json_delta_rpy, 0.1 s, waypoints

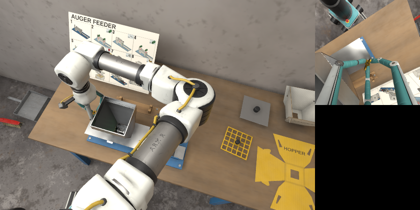R 459 -121 126, 0 0 -100, 98 19 0, 14, tips 0 -13 199, 11 8 200, -12 8 200. Base. Camera 72 -327 933, 46 -6 -89, -5 -100 4

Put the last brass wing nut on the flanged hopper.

{"arm": {"position": {"x": 0.3, "y": 0.3, "z": -5.0}, "grip": 0.00, "thumb": {"thumb_x": 0.0, "thumb_y": 9.9, "thumb_z": -2.8}, "index": {"index_x": -10.5, "index_y": -6.5, "index_z": -4.0}, "middle": {"middle_x": 11.9, "middle_y": -8.0, "middle_z": -5.0}}, "base": {"forward": 0.0, "left": 0.3, "turn_left": 0.0}}
